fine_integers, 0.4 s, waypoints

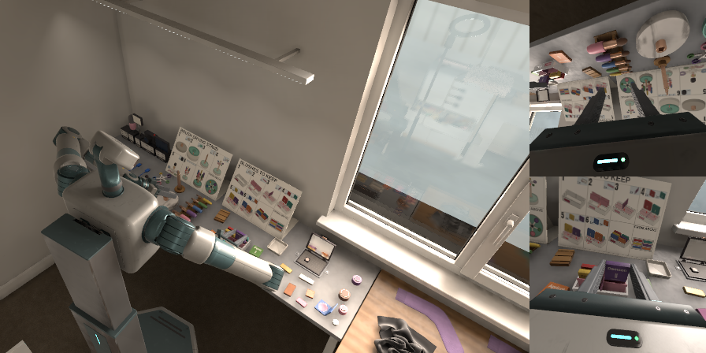R 541 -232 103, 92 -8 -38, -9 -100 0, 57. L 529 189 184, 68 -35 -64, 35 93 -14, 60. Base. Camera -531 -797 1560, 69 30 -65, 47 -88 9
54127,-23226,10311,25693,-1177,17163,5713,52934,18935,18421,3457,22688,-3471,6014,0,0,0

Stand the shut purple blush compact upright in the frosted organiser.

54127,-23226,7811,25616,-1115,17212,4720,52978,18973,18511,3424,22626,-3509,6014,24,-51,-3
